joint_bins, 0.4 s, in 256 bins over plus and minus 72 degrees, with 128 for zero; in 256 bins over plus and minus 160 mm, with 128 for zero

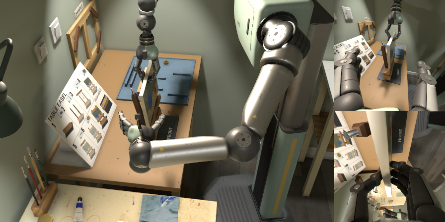R joints 103 38 -111 114 -58 6 0, 491 -93 327, 4 27 -96, -97 24 3, 10, tips 0 -19 144, 23 9 147, 0 9 146, -23 8 147. L joints 45 49 -45 70 -78 53 98, 535 189 356, -7 -99 -15, -100 7 -1, 126, tips 0 76 145, 23 -74 147, 0 -74 147, -23 -74 147. Torso joints 930. Base. Camera 540 1180 1249, -7 -75 -66, -99 12 -3

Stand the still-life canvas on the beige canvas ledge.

127 127 127 124 128 130 126 0 128 128 128 128 128 128 128 128 128 128 128 128 128 128 128 128 128 128 128 255 128 128 128 128 128 128 128 128 128 128 128 128 128 128 128 128
